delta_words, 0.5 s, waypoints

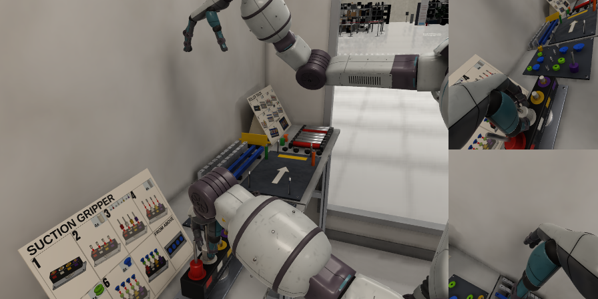R -70 88 1226, 0 100 0, -91 0 42, 119, tips 21 -14 152, 30 130 154, 6 130 155. L -65 556 733, 0 100 -1, 43 -1 -90, 21, tips 20 -37 153, 34 -78 155, 9 -79 153. Base. Camera 670, -1 36 93, 100 4 0

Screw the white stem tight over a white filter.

R up 1 tipaway 0 L left 1 tipaway 1 cw 22 open 3t500501500i500499500m500499500 B500500500
